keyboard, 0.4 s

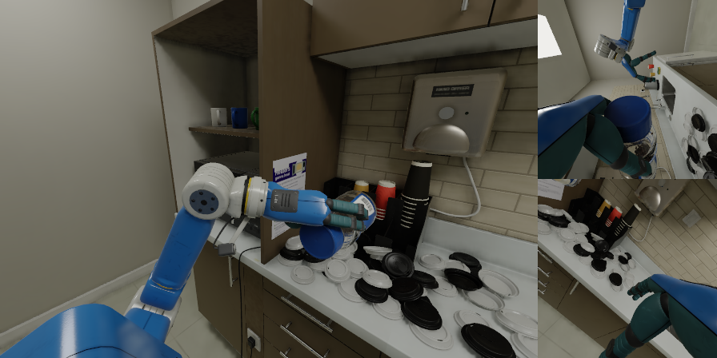R 318 280 121, 0 100 0, 67 0 74, 96, tips 15 -12 123, 21 106 124, 4 106 125. L 118 189 343, 72 50 47, -68 39 62, 71, tips 15 -1 125, 21 -87 126, 5 -87 125. Base. Head 42 17. Camera 543, 0 30 95, 100 0 0

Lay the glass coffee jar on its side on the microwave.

R> a1 w1 L> a1 w1 x15 B -10 126 0.3
